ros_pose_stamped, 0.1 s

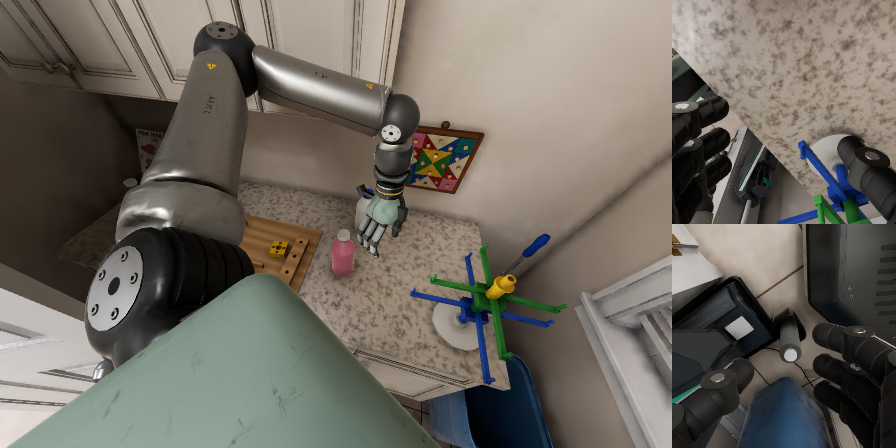R 61 -326 559, -1 0 -100, 0 100 0, 40, tips 0 -30 145, 23 28 146, 0 28 146, -23 28 146. L 454 224 1195, -6 -12 -99, 98 -17 -4, 73, tips 0 46 145, 23 -45 147, 0 -45 147, -23 -44 147. Base. Head 45 48. Camera 109 56 1663, 47 47 -74, 70 -71 0
right_pose: {position: {x: 0.0610, y: -0.3259, z: 0.5585}, orientation: {x: 0.001, y: -1.000, z: 0.002, w: 0.006}}
right_gripper: {position: 0.0398}
right_thumb: {thumb_x: 0.0000, thumb_y: -0.0299, thumb_z: 0.1448}
right_index: {index_x: 0.0230, index_y: 0.0276, index_z: 0.1464}
right_middle: {middle_x: 0.0000, middle_y: 0.0276, middle_z: 0.1464}
right_ring: {ring_x: -0.0230, ring_y: 0.0276, ring_z: 0.1464}
left_pose: {position: {x: 0.4545, y: 0.2244, z: 1.1947}, orientation: {x: 0.763, y: 0.643, z: -0.061, w: 0.026}}
left_gripper: {position: 0.0733}
left_thumb: {thumb_x: 0.0000, thumb_y: 0.0465, thumb_z: 0.1451}
left_index: {index_x: 0.0230, index_y: -0.0447, index_z: 0.1467}
left_middle: {middle_x: 0.0000, middle_y: -0.0446, middle_z: 0.1468}
left_ring: {ring_x: -0.0230, ring_y: -0.0443, ring_z: 0.1468}
base: {forward: 0.0000, left: 0.0000, turn_left: 0.000}
head: {pan: 0.780, tilt: 0.838}

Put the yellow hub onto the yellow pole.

right_pose: {position: {x: 0.0615, y: -0.3261, z: 0.5583}, orientation: {x: 0.001, y: -1.000, z: 0.001, w: 0.006}}
right_gripper: {position: 0.0401}
right_thumb: {thumb_x: 0.0000, thumb_y: -0.0298, thumb_z: 0.1449}
right_index: {index_x: 0.0230, index_y: 0.0279, index_z: 0.1465}
right_middle: {middle_x: 0.0000, middle_y: 0.0279, middle_z: 0.1465}
right_ring: {ring_x: -0.0230, ring_y: 0.0279, ring_z: 0.1465}
left_pose: {position: {x: 0.4127, y: 0.2450, z: 1.1726}, orientation: {x: 0.748, y: 0.660, z: -0.061, w: 0.023}}
left_gripper: {position: 0.0737}
left_thumb: {thumb_x: 0.0000, thumb_y: 0.0473, thumb_z: 0.1451}
left_index: {index_x: 0.0230, index_y: -0.0449, index_z: 0.1463}
left_middle: {middle_x: 0.0000, middle_y: -0.0451, middle_z: 0.1468}
left_ring: {ring_x: -0.0230, ring_y: -0.0452, ring_z: 0.1468}
base: {forward: 0.0001, left: 0.0000, turn_left: 0.000}
head: {pan: 0.778, tilt: 0.838}
